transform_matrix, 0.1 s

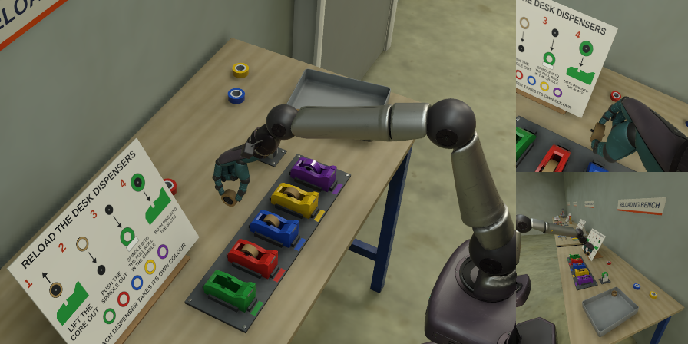R 646 166 140, -10 31 -95, 99 -1 -10, 17, tips 15 25 124, 15 70 125, 6 45 63, -10 42 56, -22 41 51. Base. Camera -3 1179 1440, 35 -61 -72, -87 -50 0
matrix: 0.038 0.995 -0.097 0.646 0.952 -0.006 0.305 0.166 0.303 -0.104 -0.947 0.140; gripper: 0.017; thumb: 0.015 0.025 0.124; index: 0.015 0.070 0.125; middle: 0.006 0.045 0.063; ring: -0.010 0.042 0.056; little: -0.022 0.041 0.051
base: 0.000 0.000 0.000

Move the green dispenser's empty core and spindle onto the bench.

matrix: 0.051 0.989 -0.139 0.674 0.951 -0.006 0.310 0.112 0.306 -0.148 -0.941 0.116; gripper: 0.002; thumb: 0.016 0.037 0.121; index: 0.017 0.059 0.123; ring: -0.011 0.042 0.056; little: -0.021 0.041 0.051
